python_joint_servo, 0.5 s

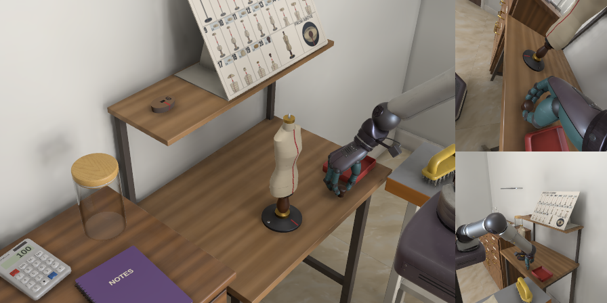R joints 74 70 48 103 -18 31 -91, 439 -144 29, 0 0 -100, 50 87 0, 21, tips 15 28 124, 24 63 125, 6 63 125, -10 40 65, -21 39 59. Torso joints 665. Base. Camera -146 976 1070, 54 -59 -60, -74 -67 0
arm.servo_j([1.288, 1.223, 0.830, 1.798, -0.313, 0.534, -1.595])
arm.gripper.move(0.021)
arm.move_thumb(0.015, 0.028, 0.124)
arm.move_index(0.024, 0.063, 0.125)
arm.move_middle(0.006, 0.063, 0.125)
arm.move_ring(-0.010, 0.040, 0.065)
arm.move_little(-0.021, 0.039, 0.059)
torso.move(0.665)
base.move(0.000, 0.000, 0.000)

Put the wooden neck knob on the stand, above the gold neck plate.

arm.servo_j([1.305, 1.112, 0.915, 1.823, -0.278, 0.649, -1.580])
arm.gripper.move(0.005)
arm.move_thumb(0.016, 0.042, 0.120)
arm.move_index(0.023, 0.055, 0.123)
arm.move_middle(0.006, 0.058, 0.123)
arm.move_ring(-0.010, 0.040, 0.060)
arm.move_little(-0.020, 0.040, 0.054)
